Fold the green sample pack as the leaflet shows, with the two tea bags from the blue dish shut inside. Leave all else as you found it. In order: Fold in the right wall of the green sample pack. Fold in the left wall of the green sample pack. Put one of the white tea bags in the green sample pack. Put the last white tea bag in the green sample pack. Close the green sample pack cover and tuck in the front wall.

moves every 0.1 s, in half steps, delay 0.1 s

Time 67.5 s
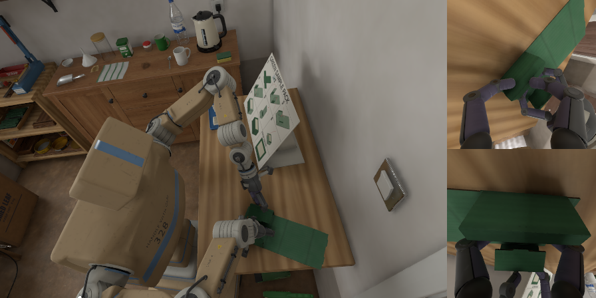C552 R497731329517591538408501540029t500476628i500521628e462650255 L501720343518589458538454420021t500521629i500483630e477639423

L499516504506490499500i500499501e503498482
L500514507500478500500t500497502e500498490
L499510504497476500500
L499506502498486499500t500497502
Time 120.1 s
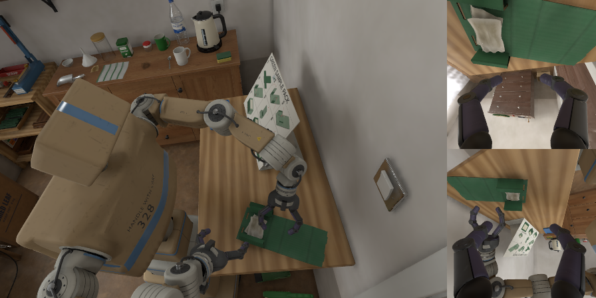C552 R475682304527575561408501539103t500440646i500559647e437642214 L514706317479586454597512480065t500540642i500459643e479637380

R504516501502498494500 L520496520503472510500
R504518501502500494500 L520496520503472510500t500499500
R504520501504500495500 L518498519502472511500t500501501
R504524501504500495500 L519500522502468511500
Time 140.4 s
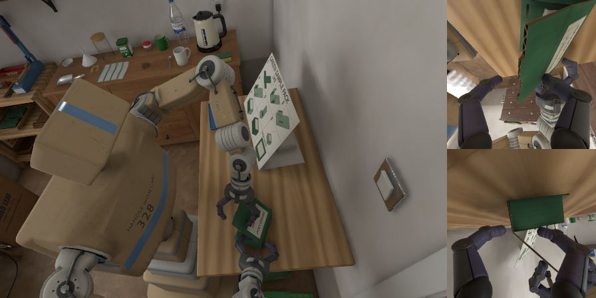C552 R497720314516554583407480531050t500467632i500533632e440674224 L480701325477590462595512471068t500543642i500459643e478615402

L492504504507500530500
Ri500500502 L496500502506500529500
L498498503505500526500
L499498502505498524500
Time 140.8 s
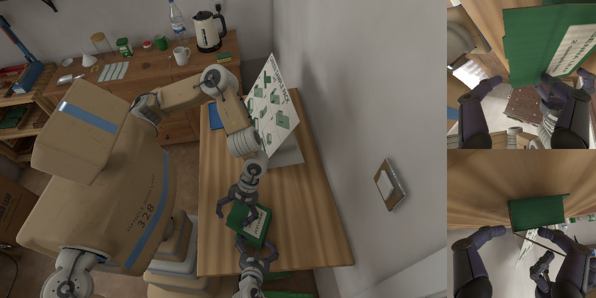C552 R497720314516554583407480531051t500467632i500534632e440674224 L478702326458584467590534472066t500541642i500459643e480621399

L499500502502498517500
L499500502502500511500
L503506500
L511514496500500497500t500499500
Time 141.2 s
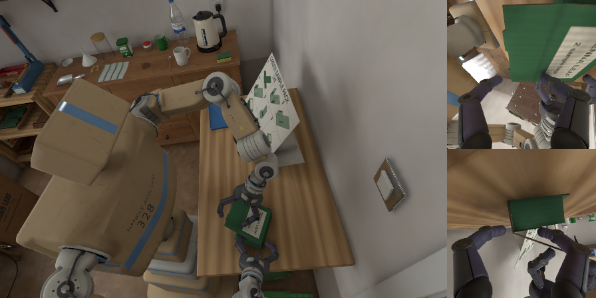C552 R497720314516554583407480531050t500467632i500533632e440674224 L478702326447579468585546474065t500540642i500459643e481624395

L522526491498500489500t500501501
L527532490498500486500t500502501
L518520493498500489500t500503501
L506506499t500504501
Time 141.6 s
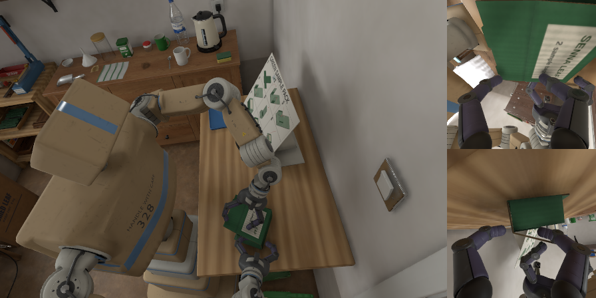C552 R497720314516554583407480531050t500467632i500533632e440674224 L483707324452581468587541473062t500538642i500459643e481627392

Lt500506501
Lt500507501
Lt500507501
Lt500507501
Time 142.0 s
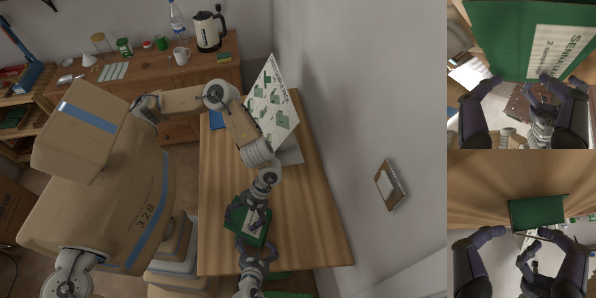C552 R497720314516554583407481531050t500467632i500533632e440674224 L484707323454583468588539473064t500539642i500459643e481627391

Lt500507500
Ri500500503
Lt500506500
hold
hold
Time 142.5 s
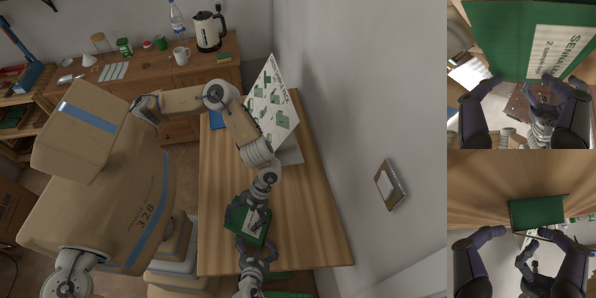C552 R497720314516554583407481531050t500467632i500533632e440674224 L484707323454583468588539473068t500543642i500459643e481627392

Lt500503501
Lt500502501
hold
Lt500502500
Lt500501500
Ri500501502
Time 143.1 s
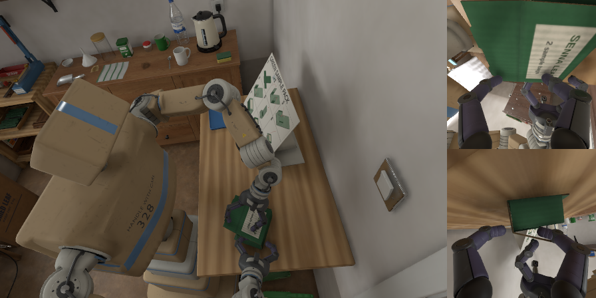C552 R497720314516554583407481531050t500467632i500533632e440674224 L484707323454583468588538473068t500543642i500459643e481627392

hold
L496500502
Lt500501501
Lt500500501
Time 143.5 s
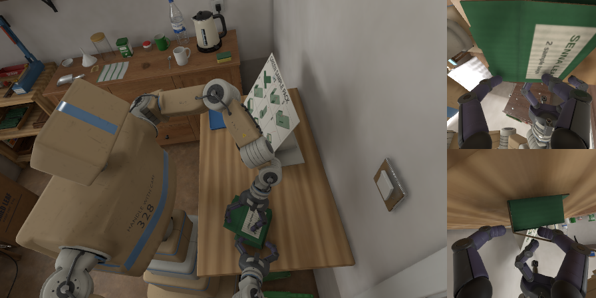C552 R497720314516554583407480531050t500467632i500533632e440674224 L484707323454583468588538473068t500543642i500459643e481627392

hold
L495502504500500497500
L491506506497498488500
L487508508497498478500
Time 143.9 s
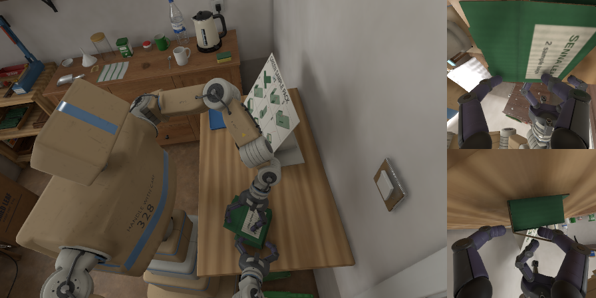C552 R497720314516554583407481531051t500467632i500534632e440674224 L484708323456584467589536473067t500542643i500459643e481626392

L487508508495498474500
Ri500500502 L488508509496498472500
L491510508495496474500t500499499i500499500
L494510505493498472500
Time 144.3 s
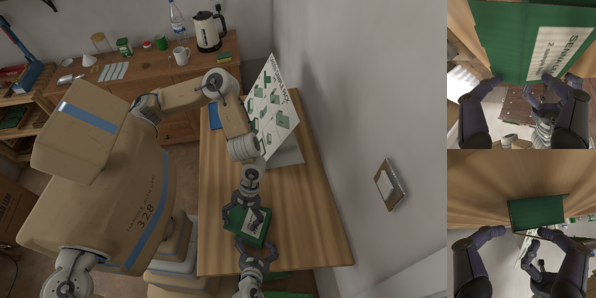C552 R497720314517553583407481531050t500467632i500533632e440674224 L482710324473589464595517473066t500543643i500460642e481623398

L496510505493498472500
L498510503492500474500i500498501e497490508
L500512500492500474500
L503512500492500474500
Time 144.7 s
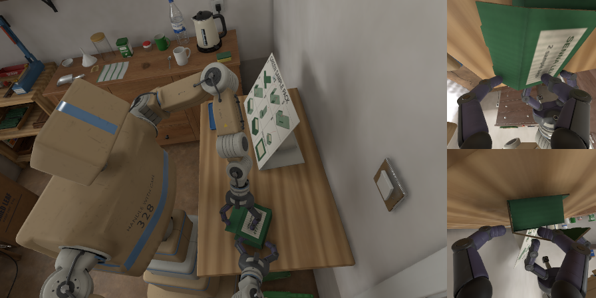C552 R497720314517553583407481531050t500467632i500533632e440674224 L483712324491591459596498474066t500542642i500459642e480620402

Ri500501502 L508512499491500476500
L512512497492500477500
L516510495493500482500
R493510502497494500500 L515508494496500489500i500502500
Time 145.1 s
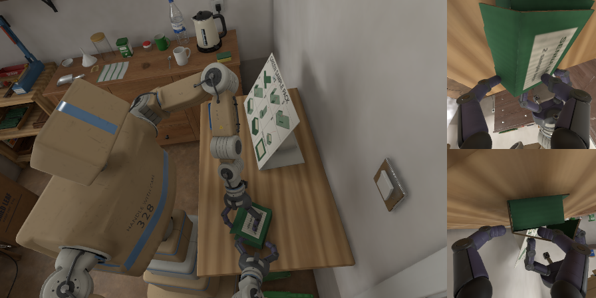C552 R497720314516553583407481531050t500467632i500533632e440674224 L485715323505589454595481474069t500542642i500457643e480621402

R492506504499482504500 L511504496498500493500i500503500
R491500506504472508500 L507502498
R489498504506474512500 Li500504500
R489496502506478512500 L499498502498498496500
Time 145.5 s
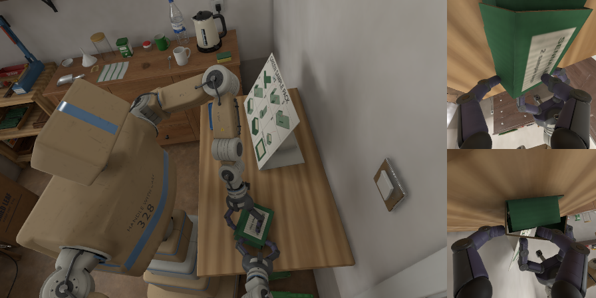C552 R496720314502552585405476518051t500466632i500533633e444672228 L487716322508588453594478474069t500542642i500456643e481622401

R490496500506480509500i500501500 Li500506500
R490498500504476508500t500502499
R491500498502470507500t500503499i500500499 L500498500498500496500i500507500
R495498496502472504500 L502498501496500495500
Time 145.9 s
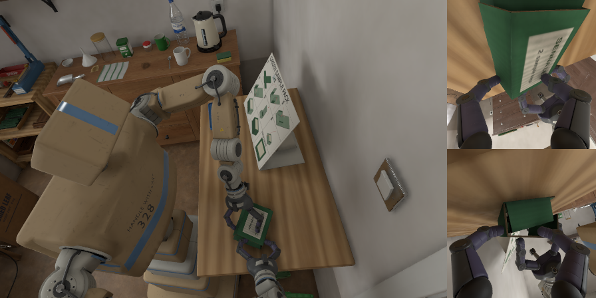C552 R494720314485548586405469501054t500464632i500534634e451667236 L487716322509588453594476475069t500542642i500456643e481622401

R497496498502484501500t500504500i500499499 L500502503496500492500i500508500
Rt500504499i500499499 L498504503494500488500i500508500
L496506499493500482500i500508500
R493496502 L497508500492500481500
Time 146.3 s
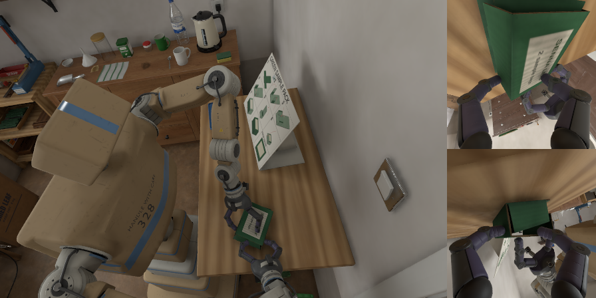C552 R495720313476547585406468491051t500466632i500533632e457662246 L487717323514585450592470475068t500542642i500458643e481623402

L500508500492502481500
Rt500504500 L503508500490502483500i500507499
L504506498492500487500
L503504500494500491500
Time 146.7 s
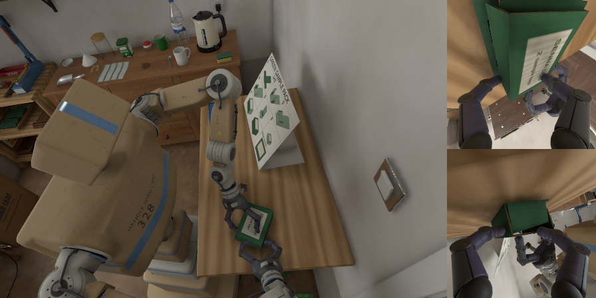C552 R495720313476547585406468491050t500466631i500533632e457662246 L487720323524580445587458476066t500542642i500459643e482626402

L503500500498500493500
L503498500498498496500t500499501i500506500
hold
hold
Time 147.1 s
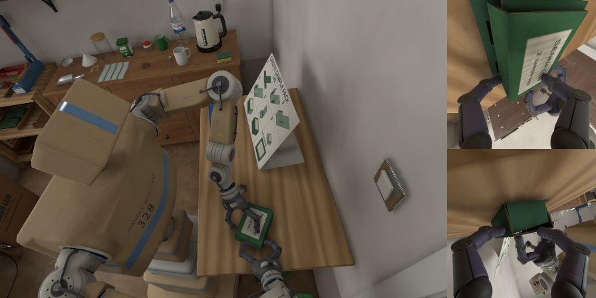C552 R495720313476547585406468491050t500466632i500533632e457662246 L487720322526578444586454477066t500542642i500459642e483628403

hold
Li500506500
hold
hold
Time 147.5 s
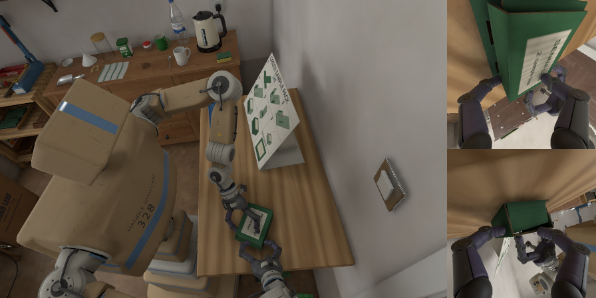C552 R495720313476547585406468491050t500466632i500533632e457662246 L487720322526578444586454477066t500541643i500459642e483628403

Rt500503499 Lt500500499
hold
hold
hold
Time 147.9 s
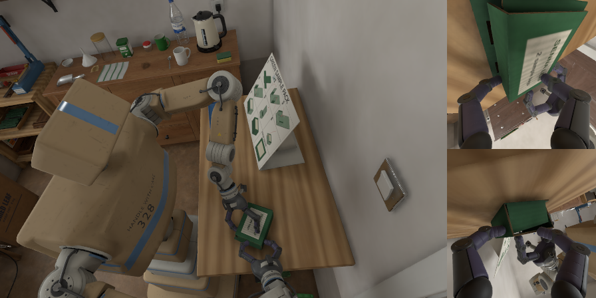C552 R495720313476547585406468491050t500466632i500533632e457662246 L487720322526578444586454477066t500542642i500459642e483628403

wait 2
L500500500498500496500
L499502502496500492500
L497504500496500492500e506524512
L497502500495500494500
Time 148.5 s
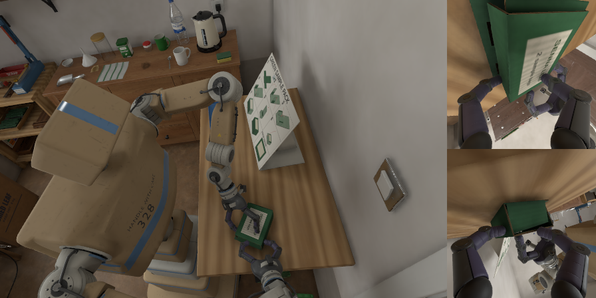C552 R495720313476547585406468491050t500466631i500533632e457662246 L487721323528577443584452477066t500542642i500459642e483629403

Rt500503500 L497502500t500499501
hold
Rt500503500 L497498500i500504501
L496498502t500497500
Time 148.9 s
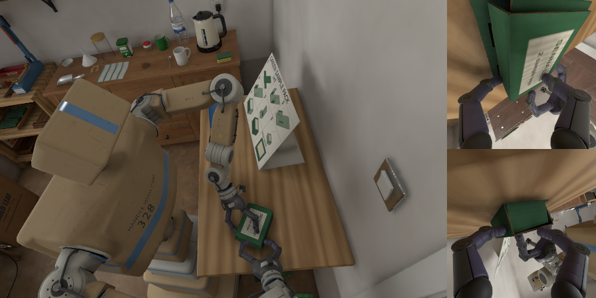C552 R495720313476547585406468491050t500467632i500533632e457662246 L487721323530575441583449478066t500543642i500460643e484632404

L496500502i500504500
Rt500502500 L493500502
L493500502502500504500
Rt500501500 L493502502506498509500i500503499
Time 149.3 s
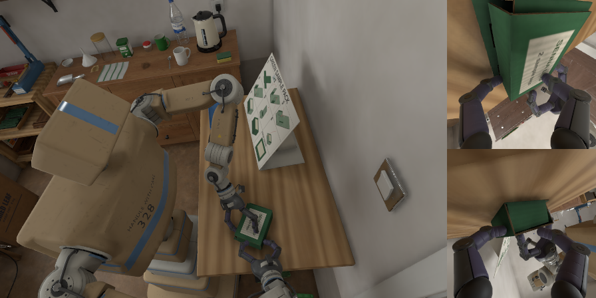C552 R494720313476547585406468491049t500468632i500533632e457662246 L486722323530575441583449478067t500544643i500460643e484633404

Lt500495499
L496502502t500493499
Rt500501500
Lt500492500i500501500
Rt500500499 L495500504t500491500
Rt500500499 L491496506495502494500i500501500
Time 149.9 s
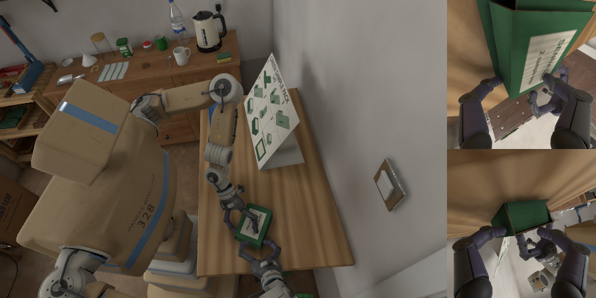C552 R494720313476547585406468491049t500468632i500533632e457662246 L486722323528577443585452477067t500545642i500461643e483631403

Rt500499500 L484492508491504486500t500490500i500500499
L484488508492502487500t500493499i500499500
L489486504t500498499i500498500
Lt500504500
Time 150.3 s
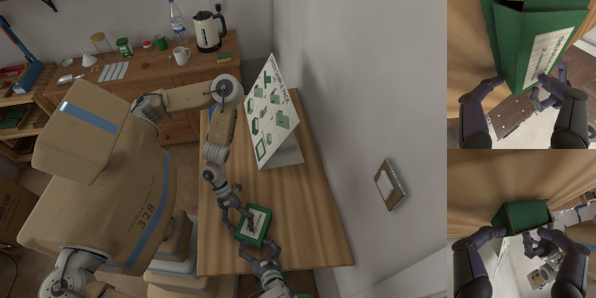C552 R494720313476547585406468491050t500467632i500533632e457662246 L484720324533572439580445478058t500536642i500461642e484634405

L496494499t500506500i500498500
hold
Lt500503500
hold
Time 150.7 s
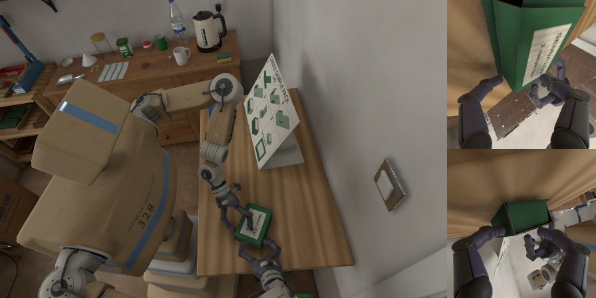C552 R494720313476547585406468491050t500467632i500533632e457662246 L483719324533572439580444479064t500540642i500459642e484633405

hold
hold
L497496500
hold
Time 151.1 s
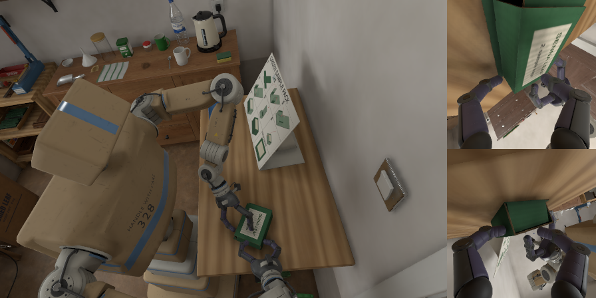C552 R494720313476547585406468491050t500467632i500533632e457662246 L483719324533572439580444479066t500541642i500459642e484633405

hold
L497498500
hold
hold
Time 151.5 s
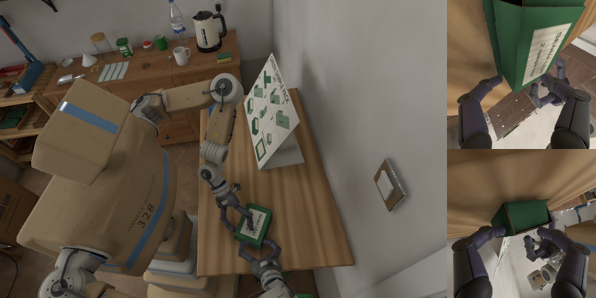C552 R494720313476547585406468491050t500467632i500533632e457662246 L483719324533572439580444479066t500542642i500459642e484633405

hold
R503498500498504496500 L493490500
R509496494496508495500 L490480500
R501482478498508496500 L490470503
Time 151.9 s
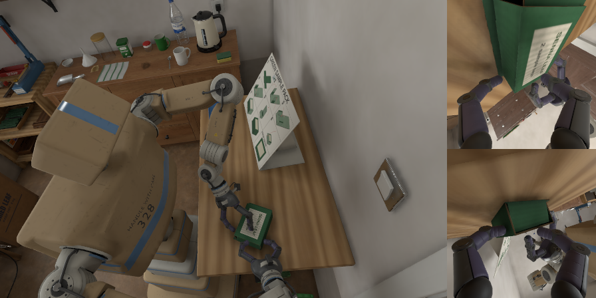C552 R495720313477548585405469492050t500467632i500533632e457662245 L483719324533572439580445479066t500542642i500459642e484632405

R490468463 L494462505
R480458460 L496450512
R472452464 L498442519
R464446465 L502428531
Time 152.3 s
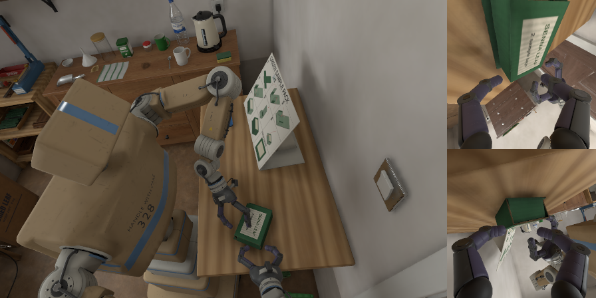C552 R494715306481549585405470496050t500467632i500533632e454660236 L482711325534572439580444479066t500542642i500459642e482625406

R458444469 L502420537
R460448477 L505424536e465438556
R465458486 L504436531
R468462486 L506442529
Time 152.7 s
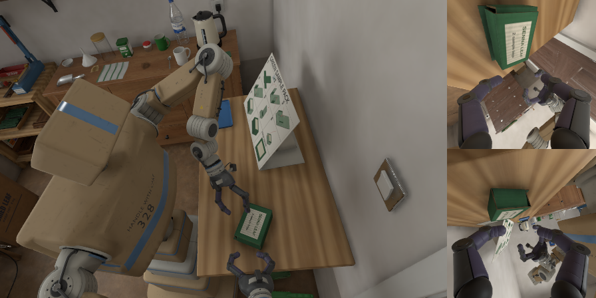C552 R487704299482549585404471496050t500467632i500533632e446658224 L483696332534572439580444479066t500542642i500459642e476611416

R471466488 L505448526
R480478493 L502466517
hold
L499496502
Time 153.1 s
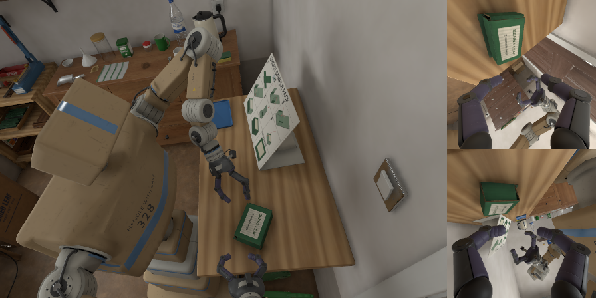C552 R482698297481549585404471496050t500467632i500533632e441656218 L484686337533572439580444479066t500542642i500459642e470605425

R498498503
hold
hold
L499498502
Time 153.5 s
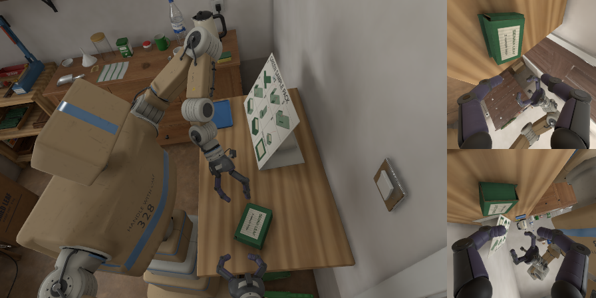C552 R482698297481549585405470496050t500467632i500533632e442656219 L484686337533572439580445479066t500542642i500459642e470605425

hold
hold
hold
hold
hold
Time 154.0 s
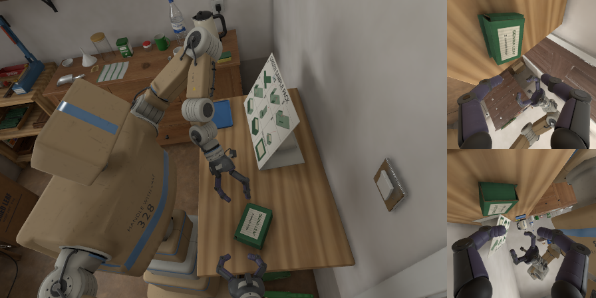C552 R482698297481549585405470496050t500467632i500533632e442656219 L484686337533572439580444479066t500542642i500459642e470605426

hold
hold
hold
hold
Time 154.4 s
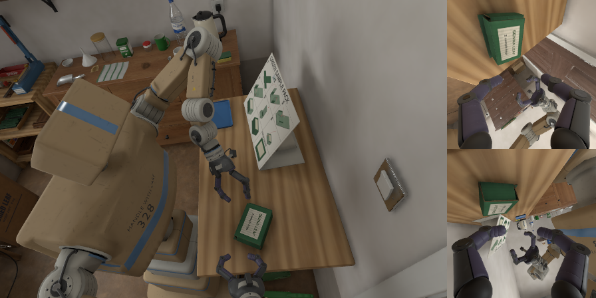C552 R482698297481549585405470496050t500467632i500533632e442656219 L484686337533572439580444479066t500542642i500459642e470605426

done
